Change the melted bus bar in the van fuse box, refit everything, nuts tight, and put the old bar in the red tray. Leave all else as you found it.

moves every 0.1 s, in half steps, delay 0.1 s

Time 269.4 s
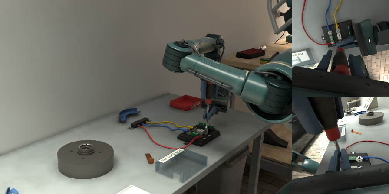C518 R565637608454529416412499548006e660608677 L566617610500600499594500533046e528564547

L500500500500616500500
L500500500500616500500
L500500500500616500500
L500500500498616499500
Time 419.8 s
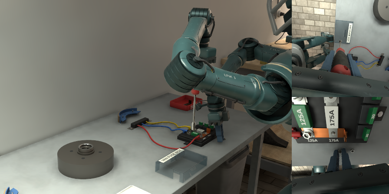C518 R580660604519598491543500590009e615578661 L544588550500600499431500572034e527559482

R497458503
R481458513
R463466525
R437480538
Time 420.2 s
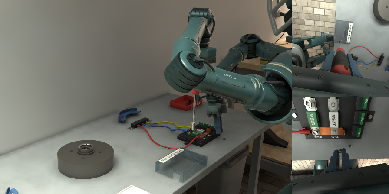C518 R578651606518598491543500590009e616574662 L544588550500600499431500572034e527559482

R423494547
R424502549
R433506543
R457510527
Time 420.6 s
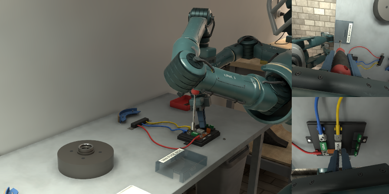C518 R562650616519598490543500590009e613575659 L544588550500600499431500572034e527559482

R478510514
R490506507
hold
hold
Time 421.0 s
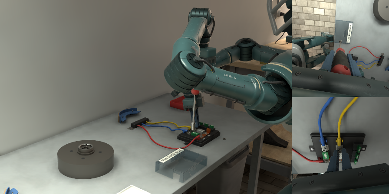C518 R557651619519598491543500590009e611577657 L544588550500600499431500572034e527559482

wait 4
R499502497
R499504497
R499508497502502501500
R500508500502506501500
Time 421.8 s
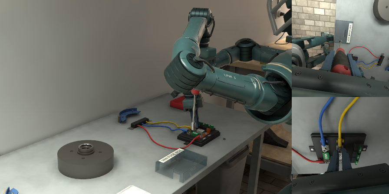C518 R557652619519598491543500590009e611578657 L544588550500600499431500572034e527559482

R500508500500518500500e500496500
R500506500500530500500
R501504498500542500500
R501504498500548500500
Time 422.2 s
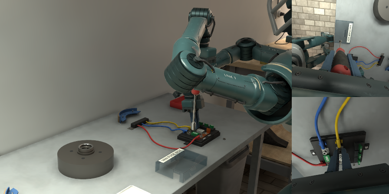C518 R557653619516598489558500582009e611577657 L544588550500600499431500572034e527559482

R501502498500542500500
R500500500500532500500
R500498500500518500500
R500496500500508500500
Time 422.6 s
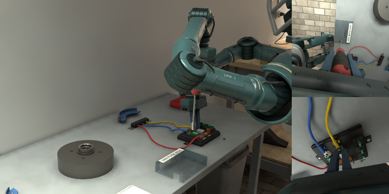C518 R557653619512598484578500562009e613576659 L544588550500600499431500572034e527559482

hold
hold
R500500500
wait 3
R500500500500500500510
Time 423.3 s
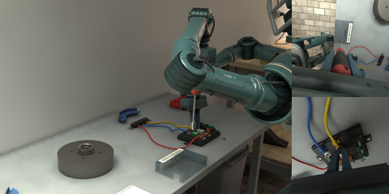C518 R557653619512598484579500561009e613576660 L544588550500600499431500572034e527559482

R500500500500500500507
hold
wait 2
R503492499500498500500
R510482498500494500500
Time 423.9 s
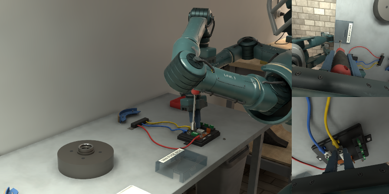C518 R557653619512598484579500561016e613576660 L544588550500600499431500572034e527559482

R534478491504482506500
R562480484506466511500
R588488478510452517500
R603496473512442518500
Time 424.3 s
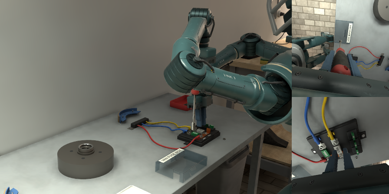C518 R564649617510599488570502572016e618572663 L544588550500600499431501572034e527559482

R596508475511446514500
R576520481509458509500
R544526489507476505500
R519526495504490502500
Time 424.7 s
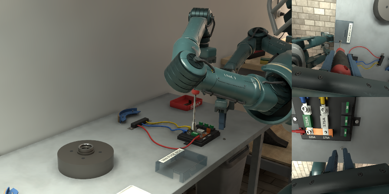C518 R584651612500600499537501593016e625567667 L544588550500600499431500572034e527559482

R505516498
hold
R498500499
hold
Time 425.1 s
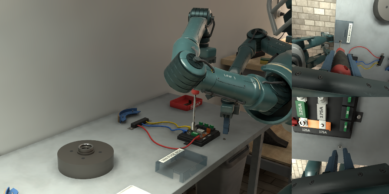C518 R586654611500600501533499594016e625568667 L544588550500600499431500572034e527559482

hold
R500506500
R502512501
R502518501499500502500
R500526500
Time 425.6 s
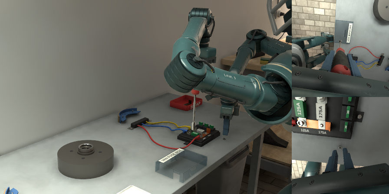C518 R586656611499600501533500594016e624569667 L544588550500600499431500572034e527559482

R500526500
R500522500e493508497
R500514500
R500508500
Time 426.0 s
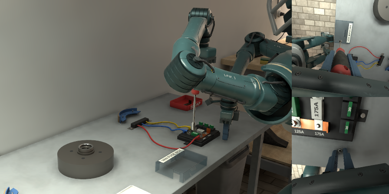C518 R586661611499600500533500594016e623572667 L544588550500600499431500572034e527559482

hold
hold
R500500500500500500484
hold
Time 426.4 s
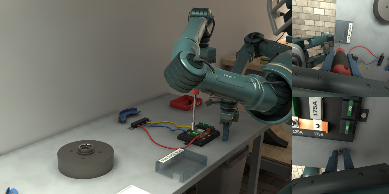C518 R586662611499600500533500594015e623573666 L544588550500600499431500572034e527559482

hold
hold
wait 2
R500490500
R500478500
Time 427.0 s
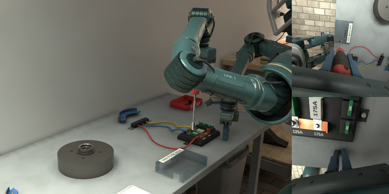C518 R586662611499600500533500594009e623573666 L544588550500600499431500572034e527559482

R499462502
R493452501
R470456500
R445470500
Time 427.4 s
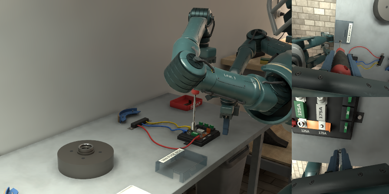C518 R585654611499600500533500594009e625568667 L544588550500600499431500572034e527559482

R424488499
R419502499
R444510499
R471510500
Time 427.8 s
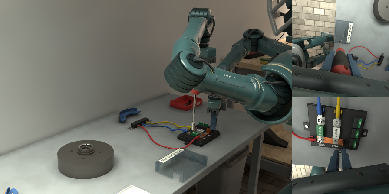C518 R571650611500600500533500594009e618569662 L544588550500600499431500572034e527559482

R488506501
R497504501
hold
hold
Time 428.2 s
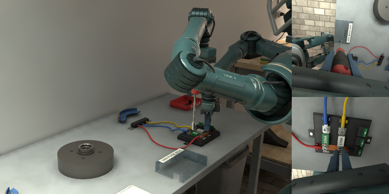C518 R567652611499600500533500594009e616570661 L544588550500600499431500572034e527559482

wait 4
R500502500
R500506500
R501510498500502500500
R501512498500508500500e492498492
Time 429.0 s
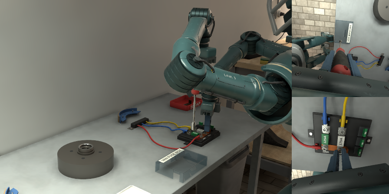C518 R567652611499600500533500594009e616571661 L544588550500600499431500572034e527559482

R498510499500522500500e492498492
R498504499500534500500
R498502499500540500500
R498500499500538500500
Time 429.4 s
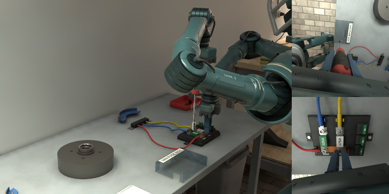C518 R567654611499600500547500588009e615570660 L544588550500600499431500572034e527559482

R497498501500524500500
R497496501500510500500
hold
hold
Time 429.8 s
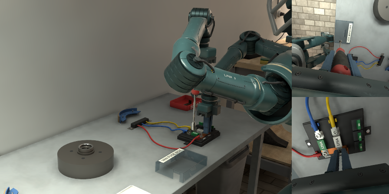C518 R567654611500600500563500578009e615570660 L544588550500600499431500572034e527559482

R500500500
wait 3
R500500500500500500510
R500500500500500500507
hold
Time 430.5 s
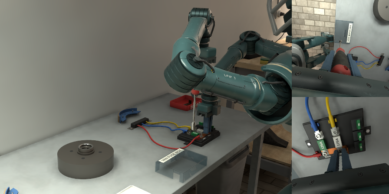C518 R567654611499600500563500578013e615570660 L544588550500600499431500572034e527559482

hold
R500498500
R499492502
R499486502
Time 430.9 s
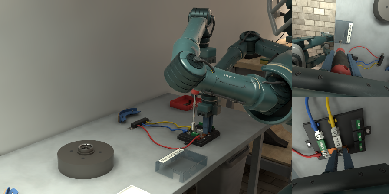C518 R567654611499600500563500578016e615570660 L544588550500600499431500572034e527559482

R500478500
R500468500
R500458500
R500452500497496501526
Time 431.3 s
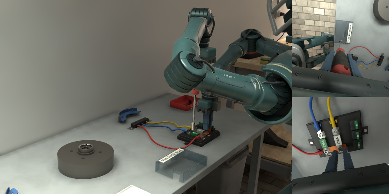C518 R567649611499600500563500577016e616568660 L544588550500600499431500572034e527559482

R499454502491488505500
R500466504484474512500
R503480508475454522500
R505490509469440530500 L501500507500502500500
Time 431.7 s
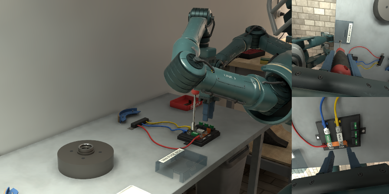C518 R567639611495600494554508584040e622565664 L544588550500600500431500572034e527559482

R503496508468436538500 L504504521499510497500
R502496510467436545500 L509512543500522496500
R504494511471438551500 L516520573500536491500
R506494511475440557500 L521524592500544489500
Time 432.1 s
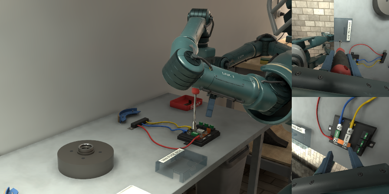C518 R568638613478591464505538592042e640577676 L545590555502600499437502578034e525558486

R506494511478444560500 L521526601501548487500
R506492511481448564500 L521526606504552486500
R505492513483454569500 L523528606504552486500
R504492515485460570500 L521528606506550487500e498508604
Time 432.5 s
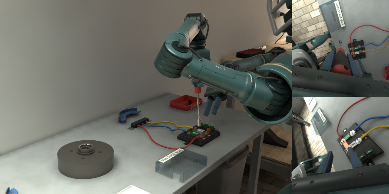C518 R569636616463568437449542575042e658593679 L549595576511599497470506595034e520556508

R505490513486466571500 L522528608508552486500
R506490511489472569500 L520528607509552484500
R506494511494480554500 L519530596508546486500
R503496508495488535500 L516534577509536491500
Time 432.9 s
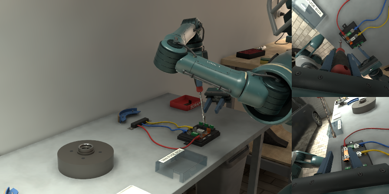C518 R570634619454539420417512554042e669608676 L554602600521598495509503600034e521560532

R502496501498494519500 L509536548507524494500
L504536521503510497500
L501528507501504498500
L499518502
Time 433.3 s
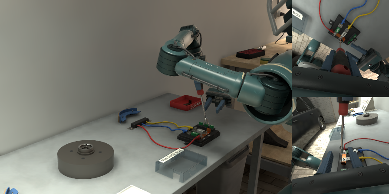C518 R571633620452529417413499549042e671612675 L557610612525597495528498596034e523566543

hold
hold
hold
hold
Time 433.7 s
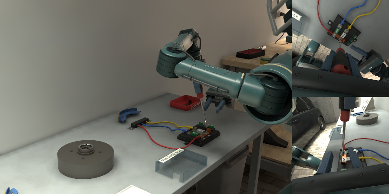C518 R571633620453529417413499549042e671612675 L556612612525597495528498596034e523567543

L500504500500498500500
L500508500500496500500
L498512499500494500500
L497512501500492500500
L499512502499492502500
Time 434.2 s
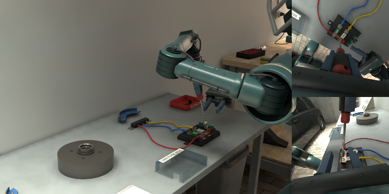C518 R571633620453529417413499549042e671612675 L556614612525597495526498597034e522568542

L499508502499494502500
L500506500
L500506500
L500506500
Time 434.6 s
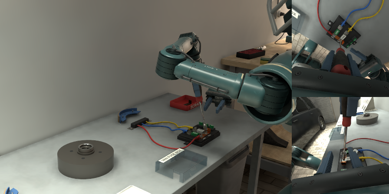C518 R571633620453529417413499549042e671612675 L556616612525597496521498598034e522568542

L500504500
L500504500
hold
R497502497 L504502500
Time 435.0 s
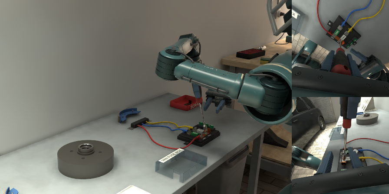C518 R571633620453529417413499549042e671612675 L556617612525597496521498598034e522569542

R493504490e490496502 L510500498500502500500
R491506481 L511498496504516502500
R487508475 L512498497507522505500
R486510472500498500500 L519496497500488511500
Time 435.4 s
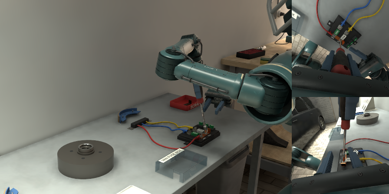C518 R570634618453529417413499549042e669612675 L557617612523597496526498596034e522569542

R486510472 L524496500494458515500
R486510472 L526496496500490515500
R485510474501500498482 L527498494506532516500
R489508480 L527498494504510517500
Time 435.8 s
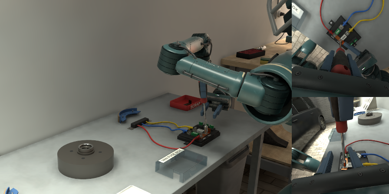C518 R566636611453529417413499548042e665614674 L562617611511599498518500598034e524564544

R492504488 L523500497502472516500
L513500499500482509500
R498500499500500500483 L503500499499510502500
R500500500
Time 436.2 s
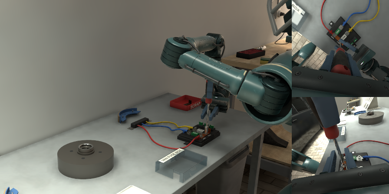C518 R565638608454530417413499548024e662615674 L566617610499600500516500599034e527560547

L500498500501504498500
L502498501500502500500
hold
hold
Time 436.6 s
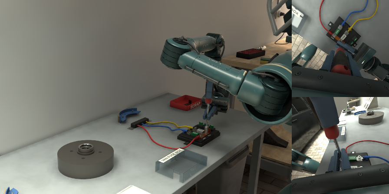C518 R565637608454530417412499548006e662615674 L566617610500600500522500598034e526561547

hold
L500500500500522500500
L501498498500550500500
L501498498500578500500
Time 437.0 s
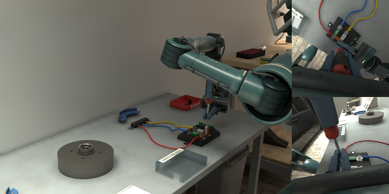C518 R565638608454530417412499548006e662615674 L566617610499600500528501596034e526561547

L499498497500600500500e495512498
L498500499500610500500
L498500499500610500500
L500500500500612500500
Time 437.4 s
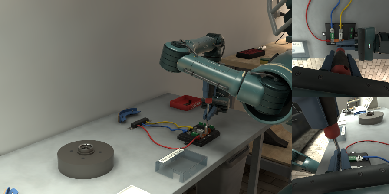C518 R565637608454530417413499548007e662615674 L566617610499600500583500555034e525564547

L500500500500612500500
L500500500500612500500
L498500499500612500500
L498500499502612501500
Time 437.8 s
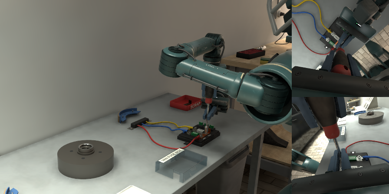C518 R565638608454530417413499548007e662615674 L566617610500600500597500475034e525568548

L500500500500610500500e498508499
L499500502500610500500
L499500502500612500500
L499500502500612500500
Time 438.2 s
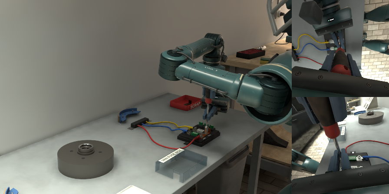C518 R565638608454530417413499548007e662615674 L566617610500600500545500411034e524571548

L499498502500612500500
L499498502500610500500
L501500503500612500500
L502500501502612501500
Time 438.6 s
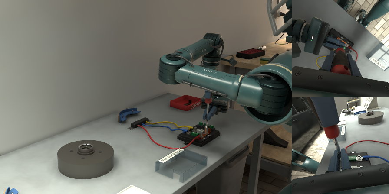C518 R565638608454530417413500549007e662615674 L566617610501600500463500407034e524574549

L502500501500610500500
L501500503500612500500e500498500
L502500501500612500500e500480496
L500500500501610498500
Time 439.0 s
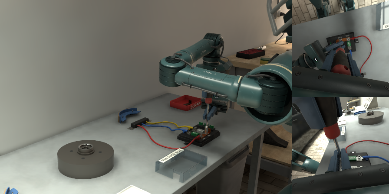C518 R565638608454530417413500549007e662615674 L566617611500600499406500466034e524576550

L500500500500604500512
L502500501500566500500
hold
hold
